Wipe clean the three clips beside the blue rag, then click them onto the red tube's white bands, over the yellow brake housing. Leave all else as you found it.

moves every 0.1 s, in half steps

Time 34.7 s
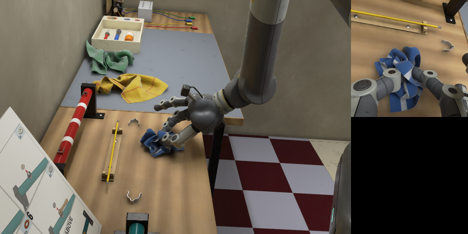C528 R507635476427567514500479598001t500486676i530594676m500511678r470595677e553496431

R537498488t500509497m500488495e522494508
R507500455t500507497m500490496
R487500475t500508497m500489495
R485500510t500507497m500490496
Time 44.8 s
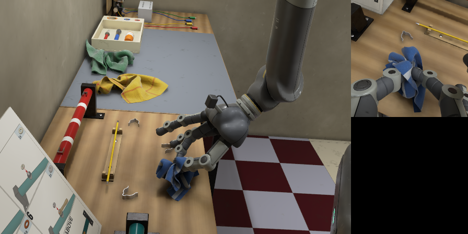C528 R516628435429568480465491593001t500486676i530595676m500510678r470595676e561485425

R486540496t500519491i500500501m500473486
R493520498t500513494i500508497m500481490r500508497
R499506498t500500498i500520489m500497497r500516491
Rt500492500i500523485m500509500r500522487
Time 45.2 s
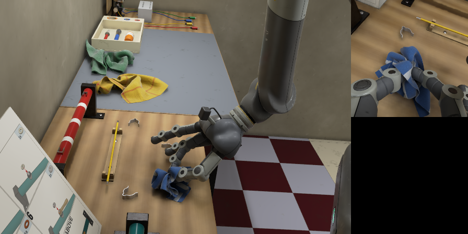C528 R514634435429568480465491593001t500486676i530604672m500511677r470602673e558490428

Rt500491500i500519486m500511501
Rt500490500i500513490m500512501r500513491
Rt500495500m500505500r500509493
Rt500499500m500501500
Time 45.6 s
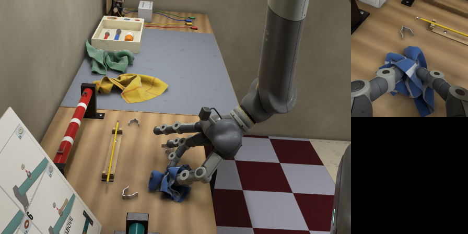C528 R514634434429568480465491593022t500477676i530624657m500522678r470622659e558490428

R500496500t500495500m500504500
R500482500t500487500m500513500
R500464500t500486500m500513500
R500442500t500490500
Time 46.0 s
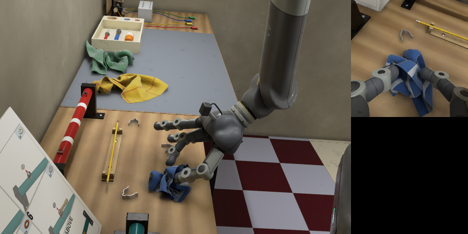C528 R514630434429568480465491593041t500467676i530625657m500531678r470624657e559486426

R500430500
R500430500m500502500
R499440498
R497464500
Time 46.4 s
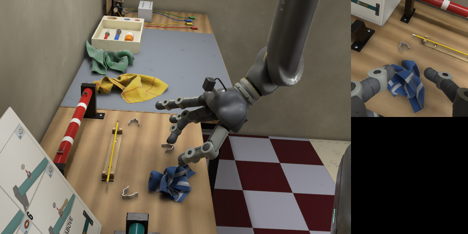C528 R514615434429568480465491593050t500463676i530625657m500535678r470624657e565475415

R500488500500500500500
hold
hold
Rt500499500
Rt500492503m500508503
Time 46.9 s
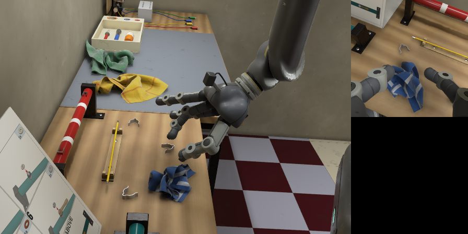C528 R514613434429568480465491593050t500462676i530625657m500536678r470624657e566474413

Rt500474506m500526505
Rt500456503m500540503
Rt500454497m500540498
Rt500470495m500531495
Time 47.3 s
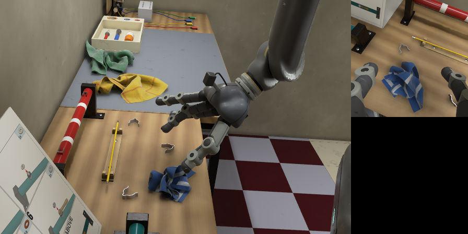C528 R514613434429568480465491593125t500425681i530625657m500573682r470624657e566474413

Rt500485496
Rt500490497
hold
Rt500501499m500496500
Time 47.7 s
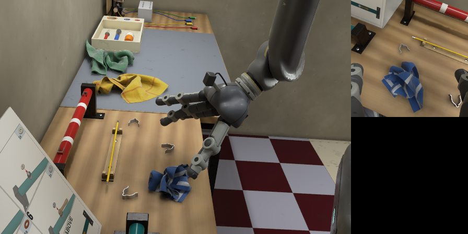C528 R514613434429568480465491593152t500407676i530625657m500590678r470624657e566474413

R500500500499502498500t500512500m500488500
R498498501496506495500
R497498503494508492500t500510499m500490499
R496500501490510490500t500508499m500490499
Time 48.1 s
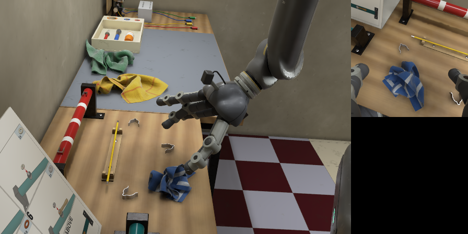C528 R514613435431570481469494595135t500419677i530625657m500577679r470624657e565473412

R493500504488514489500t500507499m500489499
R492498506489516486500t500506500m500488500
R489498506487518485500t500507500m500488500
R486500509487520485500t500508500m500487500
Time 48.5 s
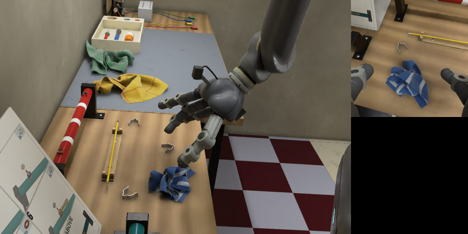C528 R512613436436574482480507598112t500427676i530625657m500563678r470624657e563472408

R483500511487520485500t500508500m500488500
R483500511487522485500t500509500m500488500
R483500511487522485500t500509499m500488494
R482500512489522483500t500509500m500488490
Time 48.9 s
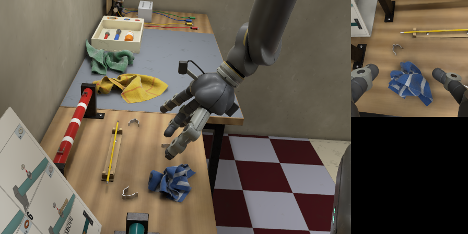C528 R508613438442580484498518598087t500437676i530625657m500547677r470624657e559471404

R482502515489522483500t500510500m500487484
R479502515489524483500t500510500m500488488
R479502515489524483500t500510500m500489493
R479502515490524485500t500511493m500490498
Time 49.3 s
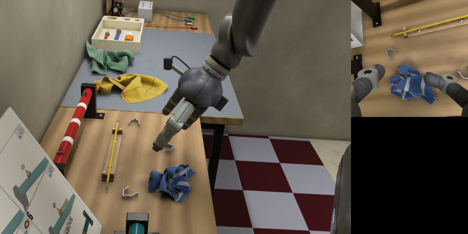C528 R504614442450585486518526595061t500447676i530625657m500531661r470624657e554472400

R477500516490524485500t500512488m500488499
R476500518490524485500t500512484m500494499
R474502519491524486500t500512487m500494499
R473504517493524485500t500509493m500497500
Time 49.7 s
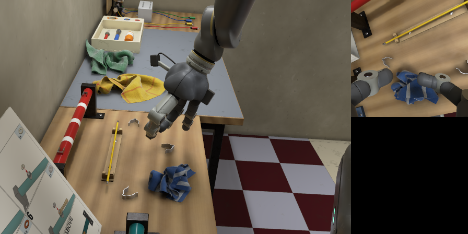C528 R499615446457590488538530587035t500464661i530625657m500521660r470624657e548474397

R474502519493524485500t500507497
R474502519494526487500t500506500
R473502520494526487500t500505501
R474502519494524487500t500507501
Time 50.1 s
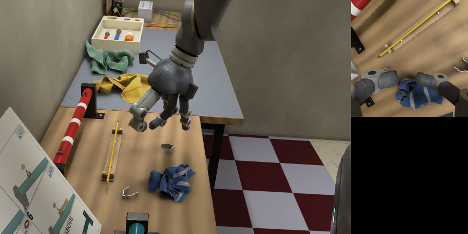C528 R494615450465593490557529576024t500471658i530625657m500519660r470624657e540478394

R474502519494526487500t500506500
R474502516497526487500t500505500
R476502515497526487500t500500499m500498499
R477502516497526487500t500502498i500498502m500494497r500498501
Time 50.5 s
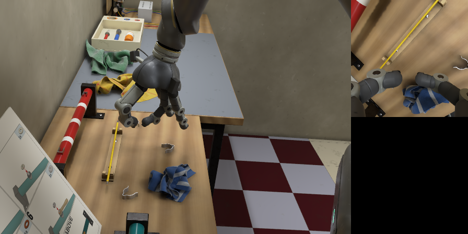C528 R488616454473596493574525562019t500477658i530625657m500519660r470624657e533483390

R480504517497526487500t500501499i500499500m500499499r500500499
R479502515497528487500t500503499i500498502m500496499r500499501
R480502514498528488500t500502501i500501499m500503502r500502498
R482502512500526487500i500504496
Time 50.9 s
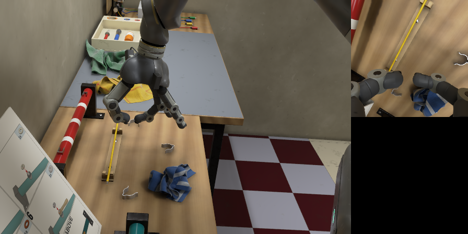C528 R484616457482598495588519544014t500478657i530622660m500515659r470625657e525490386

R482502512500526487500i500503497
R483502511500528487500i500503497r500505496
R485502510500528487500i500504496r500505496
R486502509501526489500
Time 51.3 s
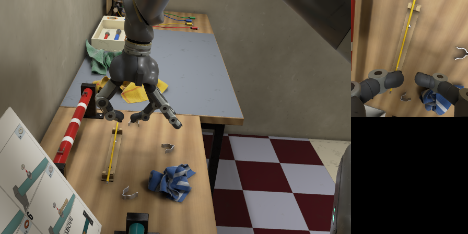C528 R480617460491600497596509525016t500479658i530622660m500518660r470623659e519497383

R489502506501524492500
R494500505501520492500
R495500504502516493500i500503497
R496500501502514493500
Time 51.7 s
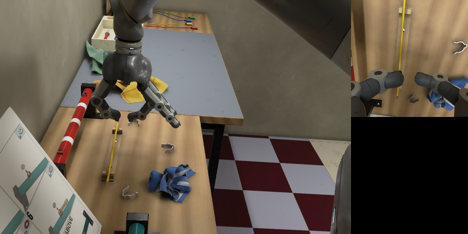C528 R479617461497600499600503509016t500479658i530622660m500518660r470625657e515503381

R497500503502512496500i500504496
R498502501500508497500
Ri500503497
hold
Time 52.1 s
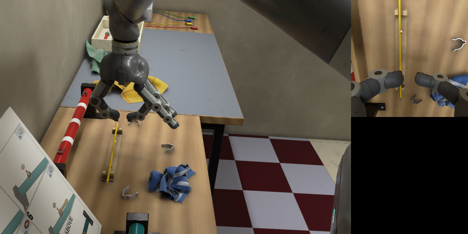C528 R478617461500600500600500503016t500479658i530621661m500518660r470625657e513505380

R500498500
hold
R500502500i500503497
R494518499
R487534497
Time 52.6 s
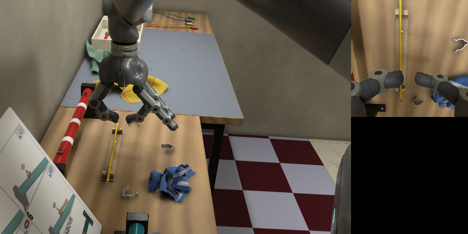C528 R478619461500600500600500503016t500479658i530619662m500518660r470625657e513505380

R482548497500498500500i500503497
R482554497
R485554497500498500500i500503497
R486548499i500503497
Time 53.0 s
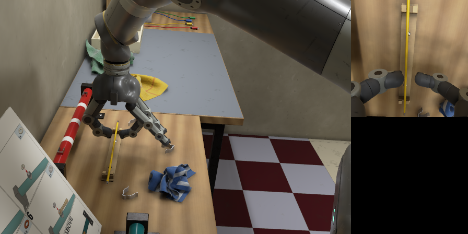C528 R474631461500600499600500504016t500479658i530617663m500518660r470625657e510513382

R492544499i500503497
R496538498
R497530500i500505496
R500522500i500506495
